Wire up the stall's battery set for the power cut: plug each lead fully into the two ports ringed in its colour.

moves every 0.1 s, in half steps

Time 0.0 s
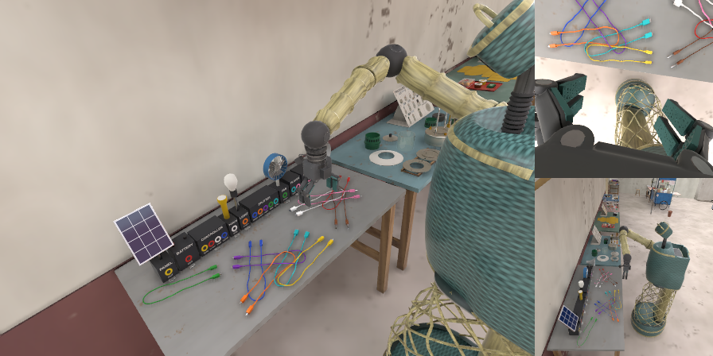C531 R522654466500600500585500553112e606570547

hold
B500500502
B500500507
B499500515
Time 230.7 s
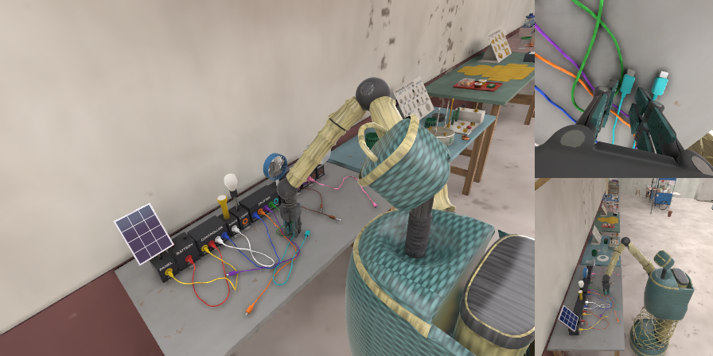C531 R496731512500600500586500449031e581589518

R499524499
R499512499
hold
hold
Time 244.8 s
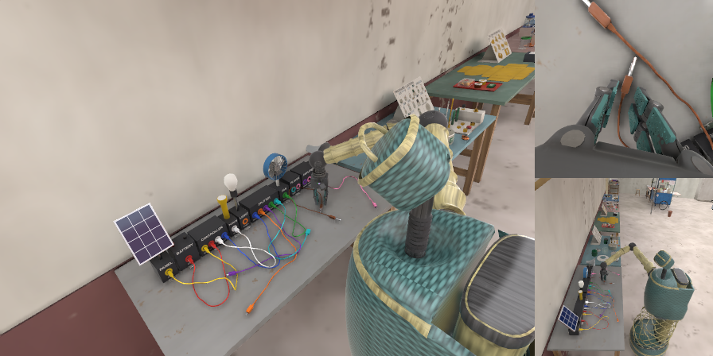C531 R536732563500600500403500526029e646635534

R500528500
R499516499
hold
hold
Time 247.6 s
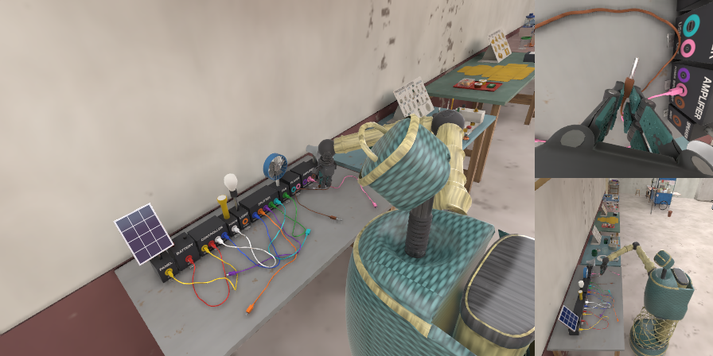C531 R544718578494597522476477594012e658634529

R517502531517568500500e476486507
R514506531517570500500e463482512
R514510534517570497500e455480514
R513512535517570494500e442480519
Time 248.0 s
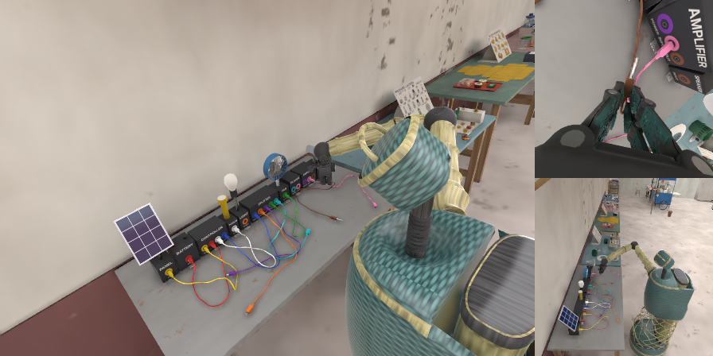C531 R548720587512593534532464588012e651630531

R509516537516570493500e424480523
R503518542514568491500e414482525
R493524550511556491500e410492526
R482528552507538493500e415502523
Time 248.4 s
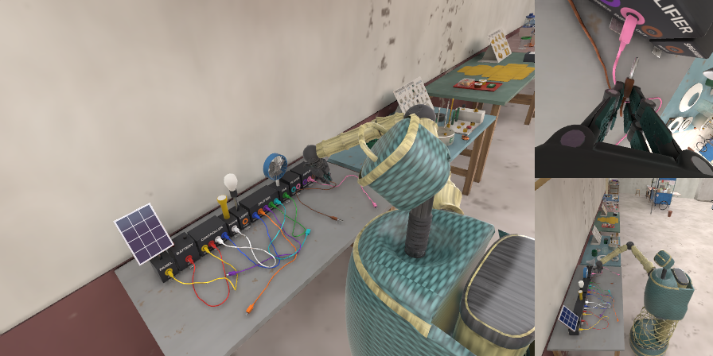C531 R548725597534589531564454562012e634627536

R482524544503520497500e438508517
R485516533503506500500e465508510
R492504514
R497500503
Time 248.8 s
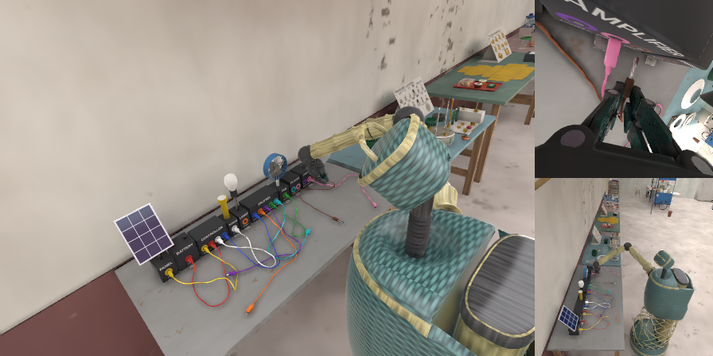C531 R545728603536588531567453557012e624628538

hold
hold
hold
hold
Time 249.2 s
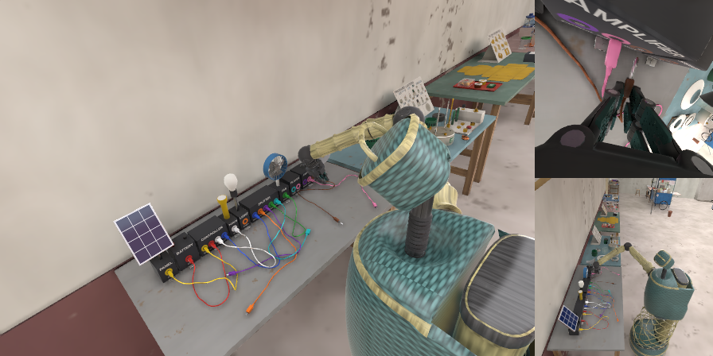C531 R545728603536588531567453557012e624628538

hold
hold
R497500500
R494500506
R492500509
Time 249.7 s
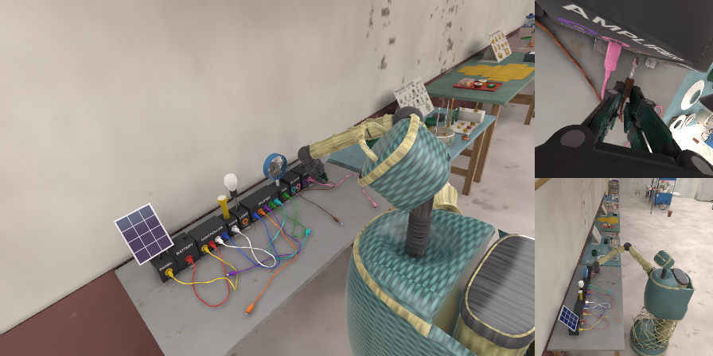C531 R545728604536588531567453557012e623628538

R492500509
R493500507
R493498507
R493498507
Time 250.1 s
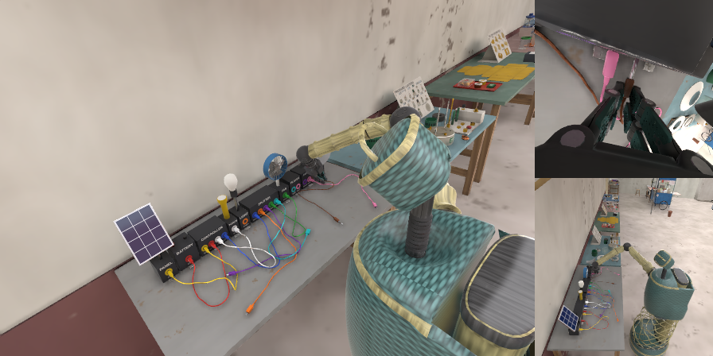C531 R543728605536588531567453557012e621628539

R492500509
R492500509
R493500507
R492500506
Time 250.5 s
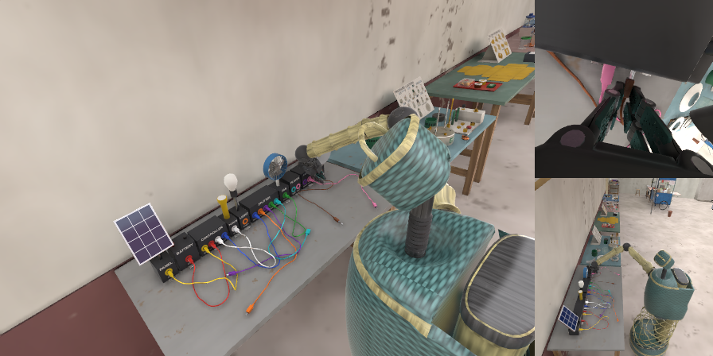C531 R542728607536588531567453557012e619629539

R490500507
R490500510500500500500
R490500510
R490500510e494508503
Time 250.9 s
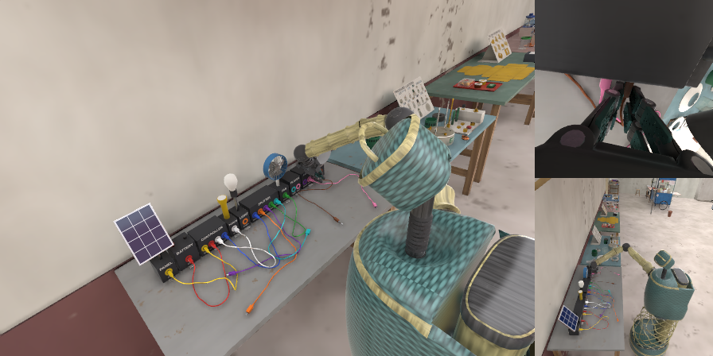C531 R541728609537588530567453557012e617629539

R489500511
R487500513
R486500514
R485500516
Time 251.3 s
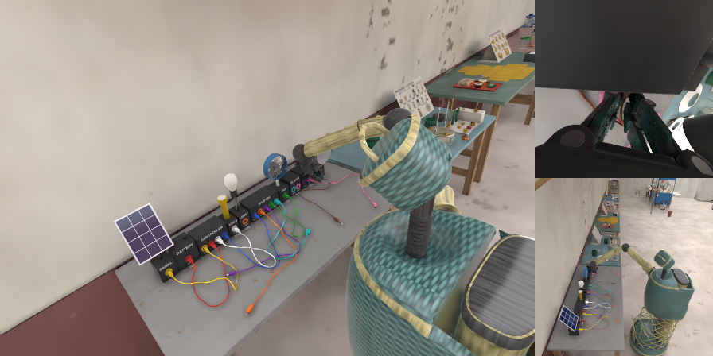C531 R540728610537588529567453557012e615630540

R486502514
R486502514
R486502514
R485502516
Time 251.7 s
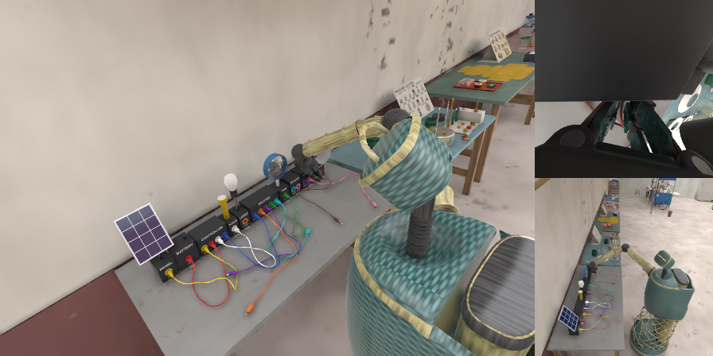C531 R539728611538588529567453557012e613630540

R499502501501500501500
R499502501
hold
hold
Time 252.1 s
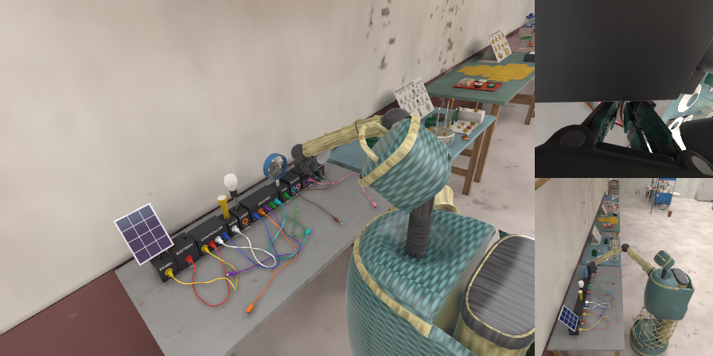C531 R539728611538588529567452557012e613629540

hold
R497502503
R497502500501496504500
R499502499
R496502499
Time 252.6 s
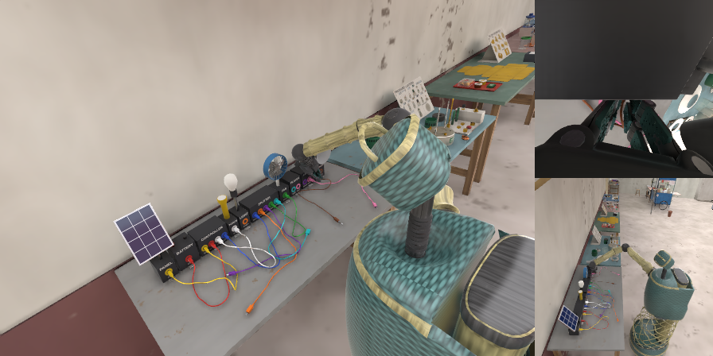C531 R539728611537588529567453557012e614629540

hold
R494502500
hold
hold
R500500500500500500500
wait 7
R500500500500500500510
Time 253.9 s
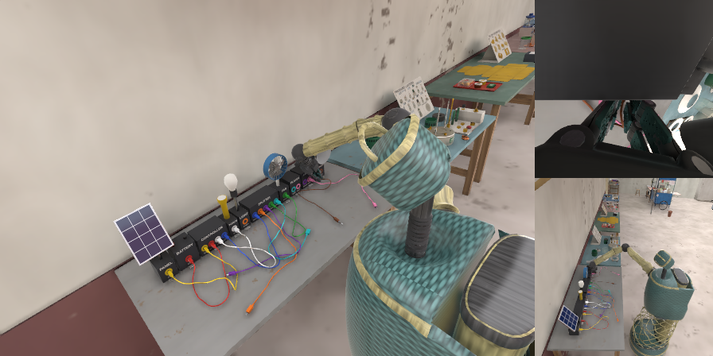C531 R539728611537588529567453557012e614629540

R500500500500500500508
hold
hold
R499500496500500500511
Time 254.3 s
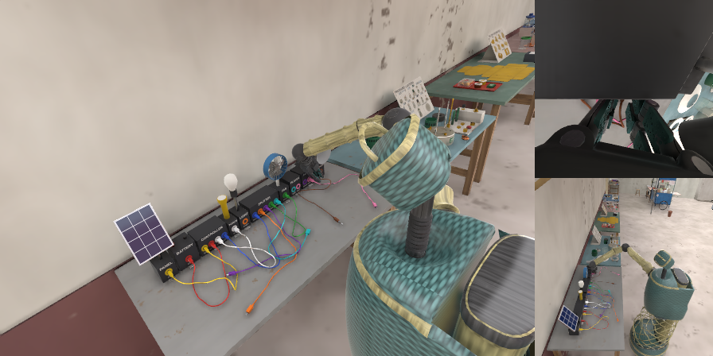C531 R539728611537588529567453557019e614629540

R494486486501498501500
R490472470501494501500
R490466442497474503500
R497466424494450506500e586484481
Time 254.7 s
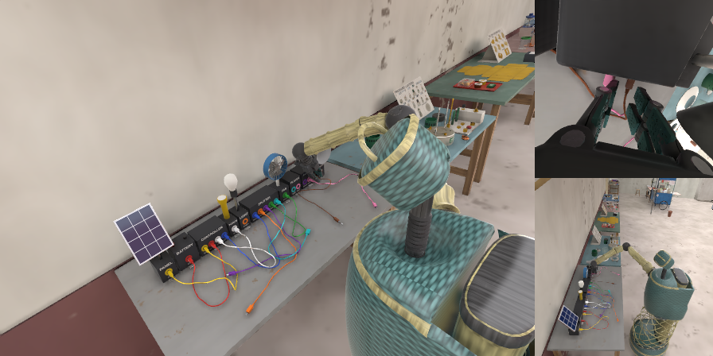C531 R538723605533589532563454562028e619625538

R504478419490434507500e606498478
R505492429489428506500e603512478
R502498435487424504500e595520478
R501498436486424503500e589524478
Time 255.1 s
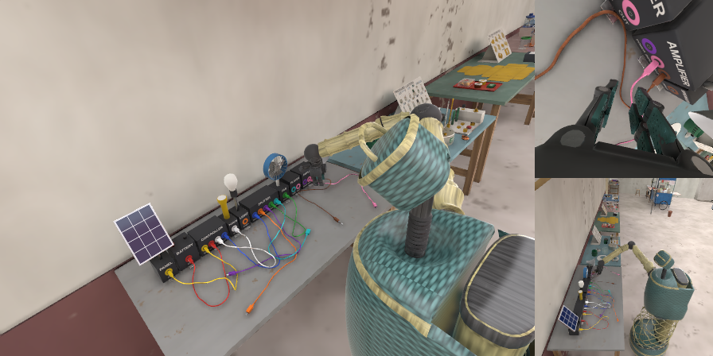C531 R538720589510592537523462589030e641627533

R502496441484426502500e576528480
R503498443484424499500e568528480
R504500445486422497500e561528481
R504500445487424496500e549524484
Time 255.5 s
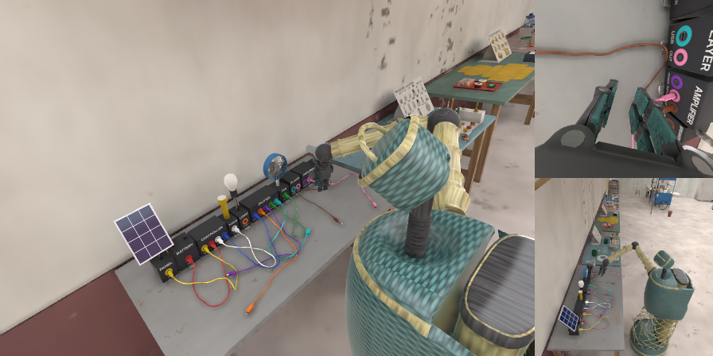C531 R539720576491596528469471591030e656633529

R503498446487426493500e537520488
R503498446487424493500
R504498448489424492500
R505498446490424490500
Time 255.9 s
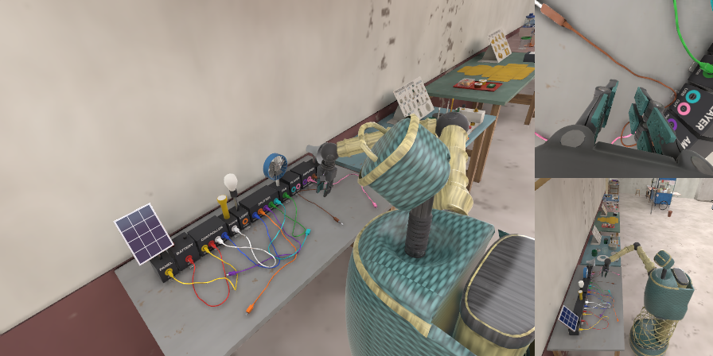C531 R540719565485598513423480561030e662636527

R504498445493424487500e503504500
R504500442494424486500e497502503
R504504439496426487500e494498503
R505504438499426487500e492494503
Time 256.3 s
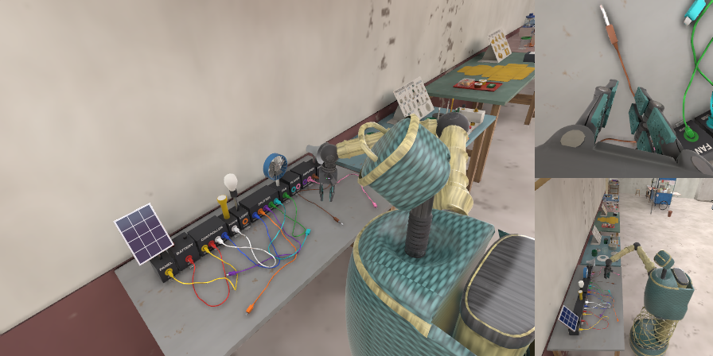C531 R541719554489599502402489516030e662636527

R507508431500426486500e490494504
R505514426501428487500
R505520435501444490500
R504518450500466494500
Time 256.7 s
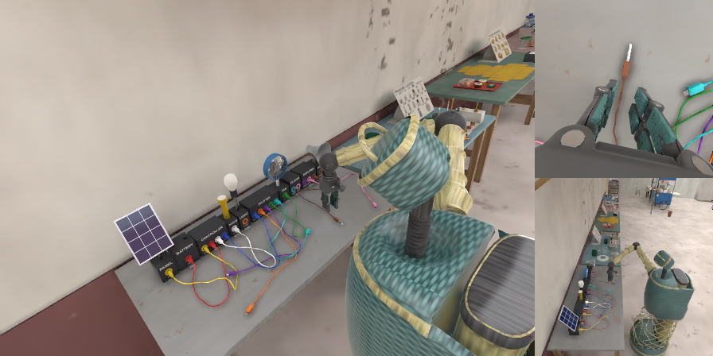C531 R543723537499600500409499458030e660635528

R503510472500484497500
R500504489
hold
hold
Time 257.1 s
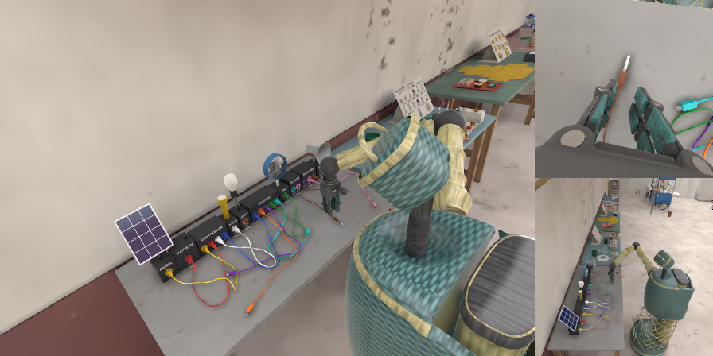C531 R543724533500600500412500452030e659634528

R500498500
hold
R501506501
R506520506
R509532506
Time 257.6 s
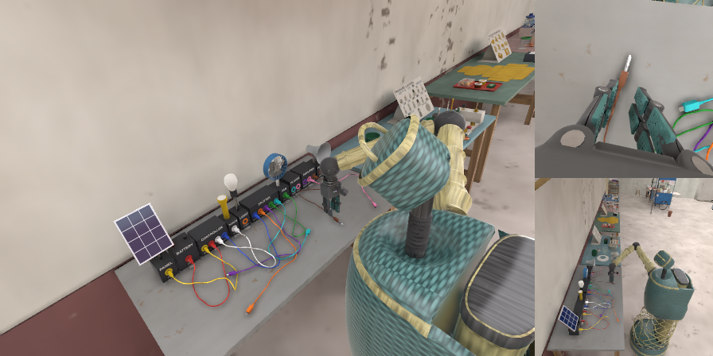C531 R544726534500600500412500452030e659635528

R507538504500502500500
R503536503e500518506
R501532501e497516506
R500524500
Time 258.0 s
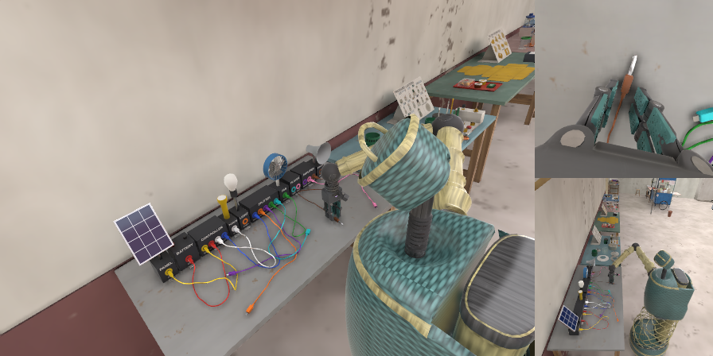C531 R545734535500600500412500453030e659638530

R499510499
hold
hold
R500498500500500500470
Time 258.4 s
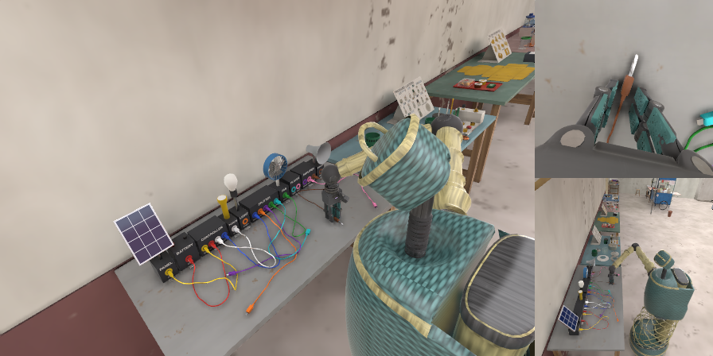C531 R545736535500600500412500453030e658639530

hold
hold
hold
hold
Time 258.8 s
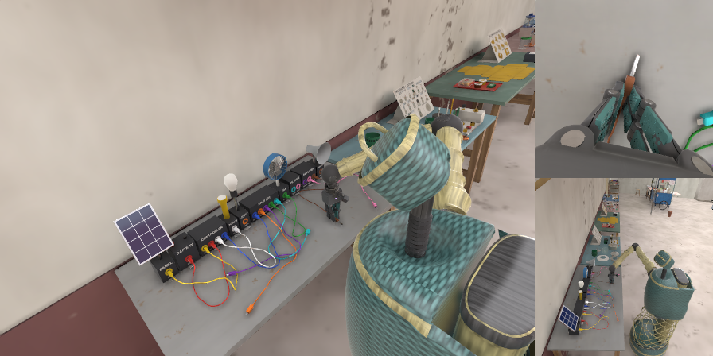C531 R545735535500600500412500453012e658639530

hold
R500494497
R500484497
R499472499
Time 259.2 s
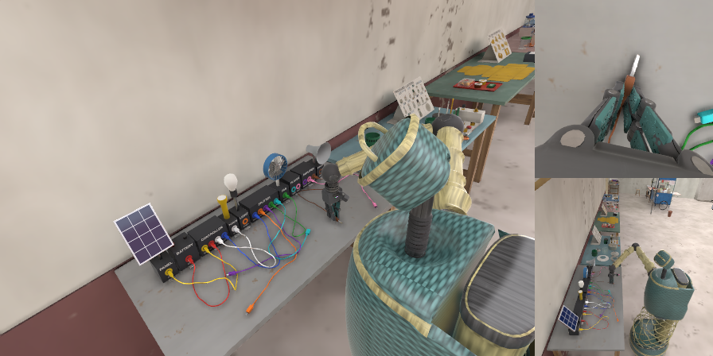C531 R545733535500600500412500453012e659638529

R499460499
R500464500
R500480500
hold
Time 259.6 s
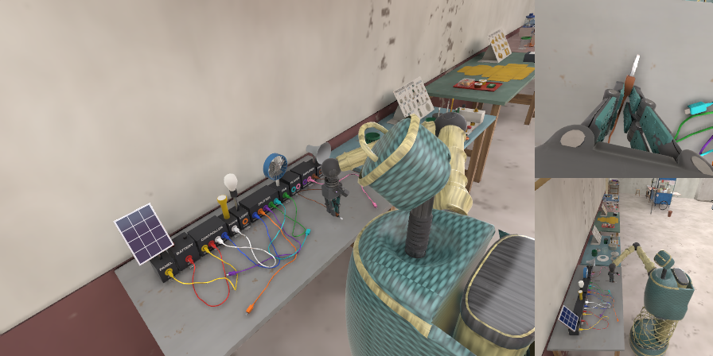C531 R545727535500600500412500453012e660636528

hold
hold
R516490501501508499500
R535478507503518494500
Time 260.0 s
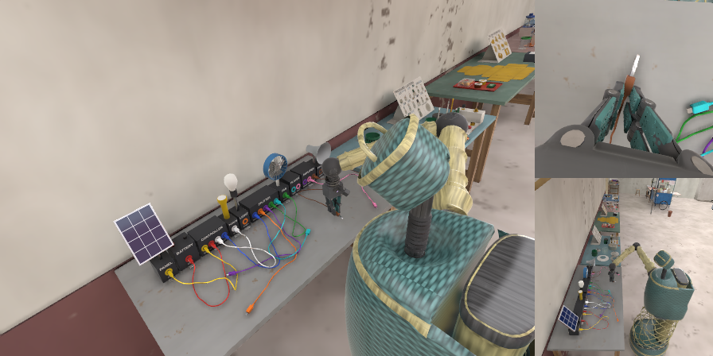C531 R546727535501600500411501455012e662637528

R561462512504536487500e544512479
R576452517506552480500e549514476
R581454524504562476500
R577460531503568475500
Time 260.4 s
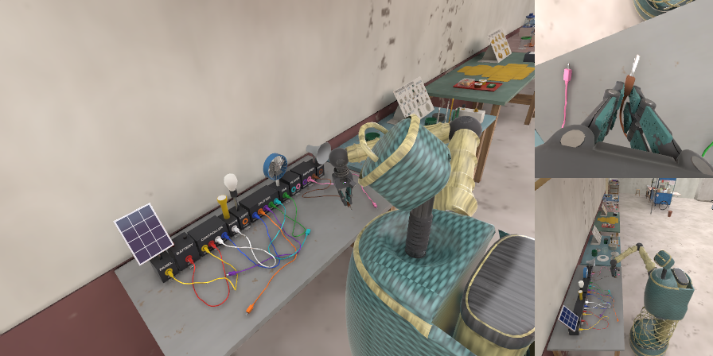C531 R562718539513599501401513489012e672640522

R568470539500570472500
R562478545496570473500
R554484551493570473500
R547490552489570475500e482492510
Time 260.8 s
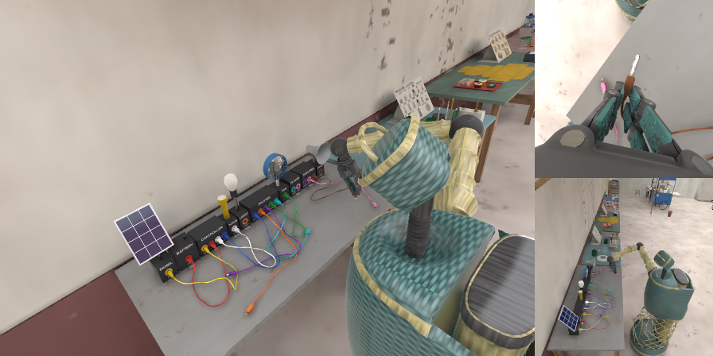C531 R577712550530594483417534544012e673638521

R541494555486570477500
R538496555484570479500
R536496555484568482500
R533500555482568485500
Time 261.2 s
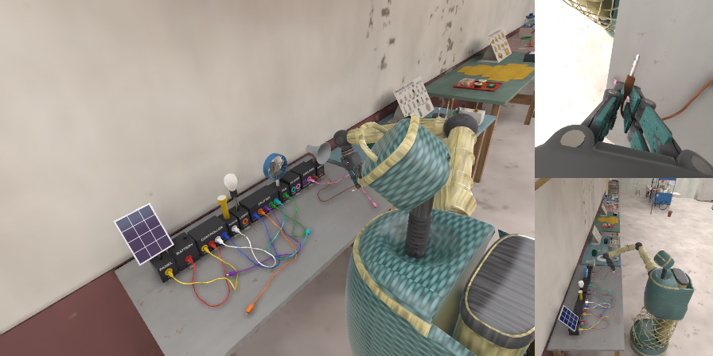C531 R585712563526586455456552573012e669637524

R527502558477568489500e486510511
R523502562477570492500e487518513
R516506564477568494500
R506508565476568499500
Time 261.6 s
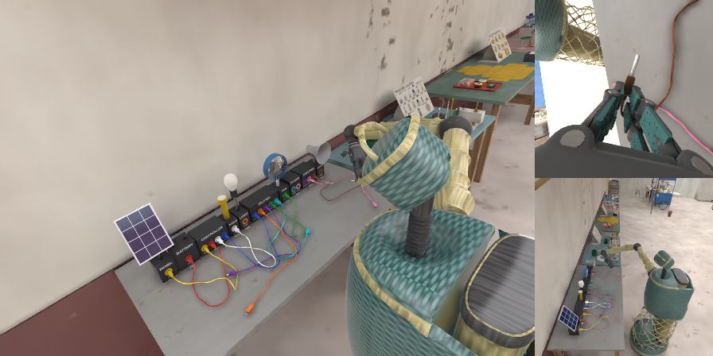C531 R590713577500574432500568574012e665640526

R489514568477568503500
R475518568479568504500
R454524567479568507500
R437528564480568511500
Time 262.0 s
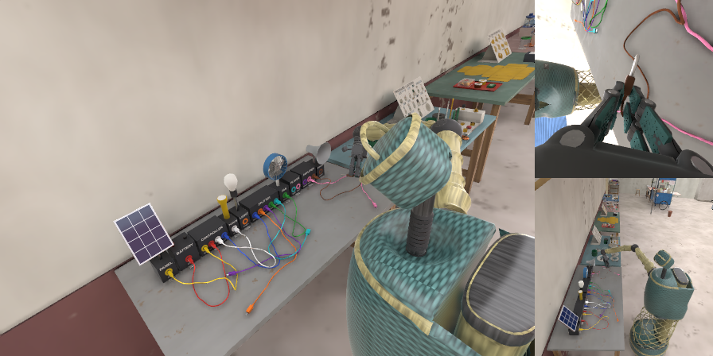C531 R585717591466562429528579555012e659644531

R424532568483566514500
R418536574486560514500e468544521
R421536571493536510500
R428536564499514504500
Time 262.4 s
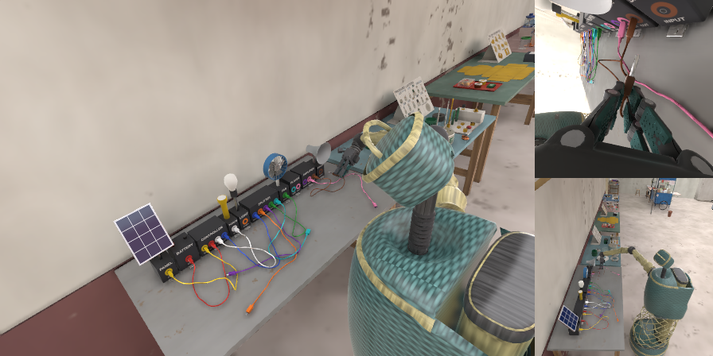C531 R568726610434549443538587532012e649651536

R442524544
R461514523
R480502506
hold
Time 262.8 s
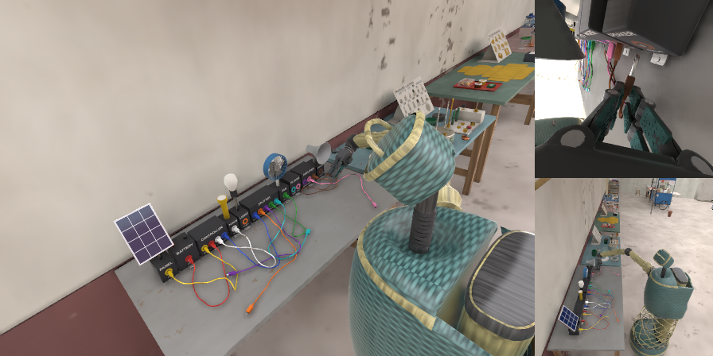C531 R562729616434550444538587532012e636654541

R494500494
hold
hold
R506504500
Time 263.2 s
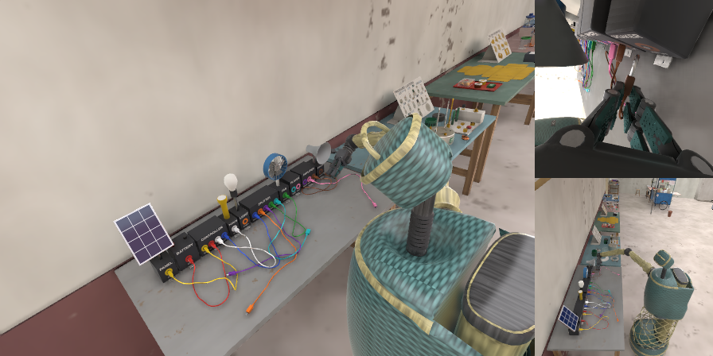C531 R561728615434550444538587532012e636655541

R507506501
R510508504
R510508504
hold
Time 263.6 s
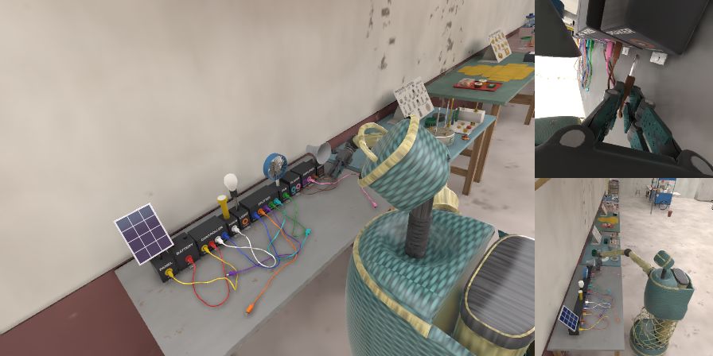C531 R562730615434550444538587532012e635657541

hold
hold
hold
R494496497
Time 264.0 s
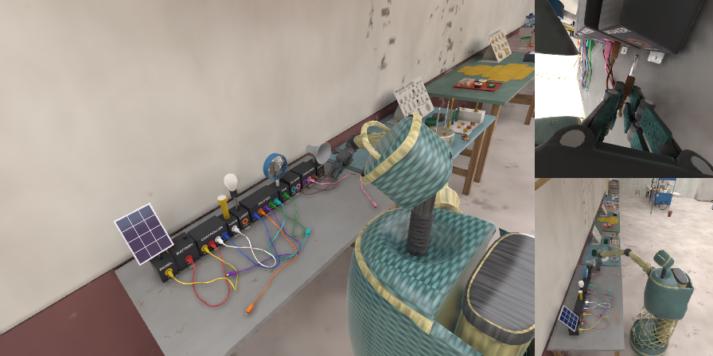C531 R563730616434550444538587532012e635656541

R493496501
R494498506
R493498507
R493498507
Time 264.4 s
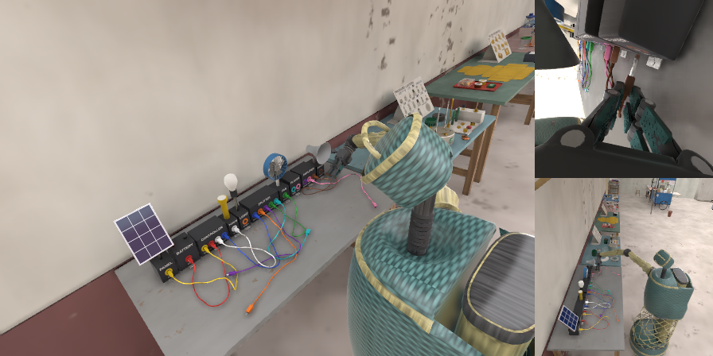C531 R562730618434550443538587532012e633657542

R494500506
R494502506
R494502506
R493500507
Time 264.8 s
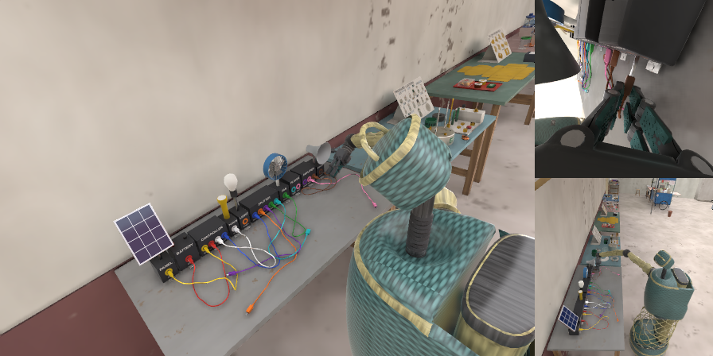C531 R560729619435550443538587533012e630658543

R493502510500502500500
R494504511
R496504510
R494504511
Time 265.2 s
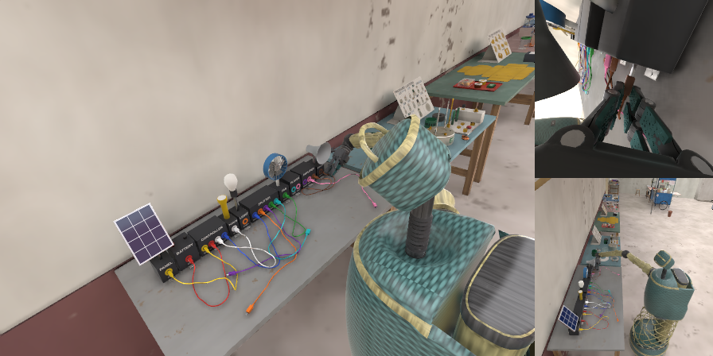C531 R559729621434549443537587533012e626661544

R493502510
R492502511
R494504511
R493504513
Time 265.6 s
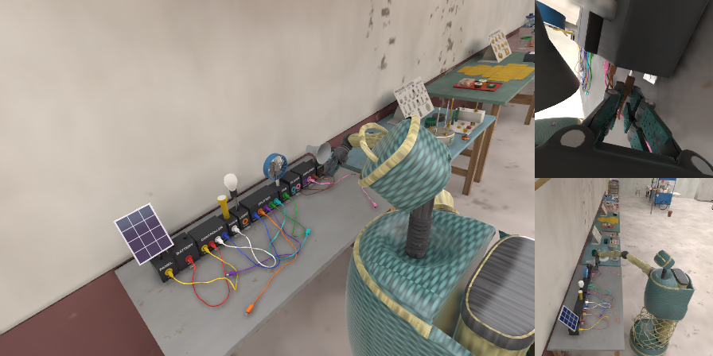C531 R558729622434549443537587533012e623662544

R492504514
R490504516
R490504516
R490504516
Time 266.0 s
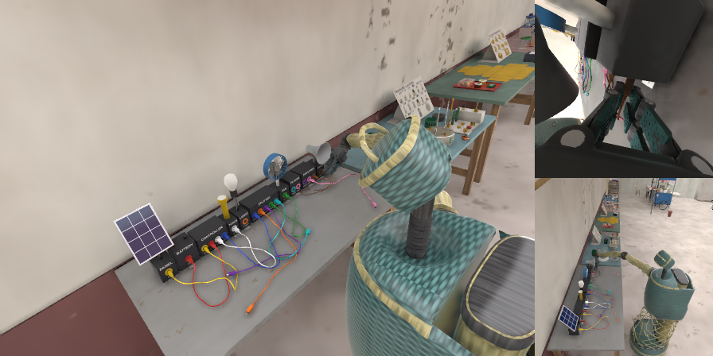C531 R556729624434549443537587532012e619664545

R489504517
R489504517
R499502501500500500500
R501504501501504499500
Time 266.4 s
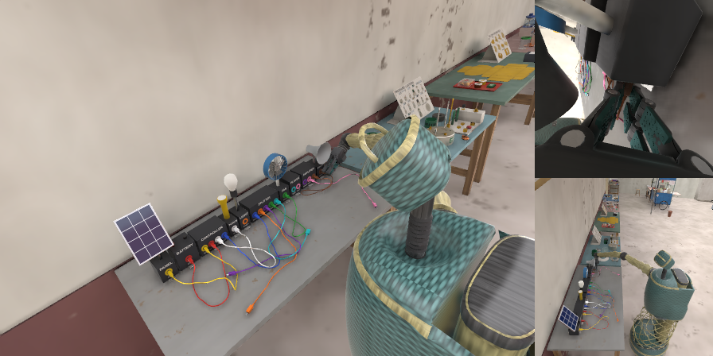C531 R556729624435549442537587532012e617666545

hold
hold
hold
hold
hold
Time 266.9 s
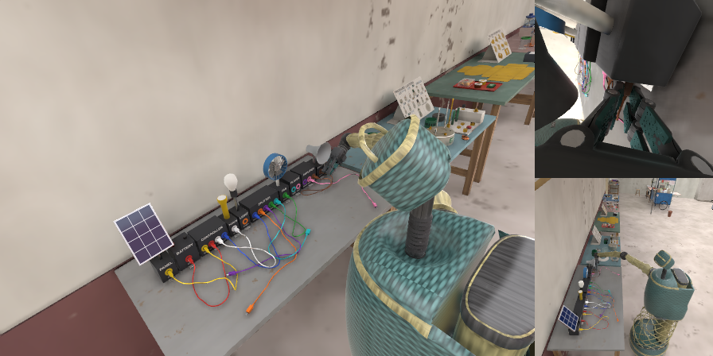C531 R556729624434549443537587533012e618664545

R501504501
hold
R500504503
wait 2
R500500500500500500500
hold
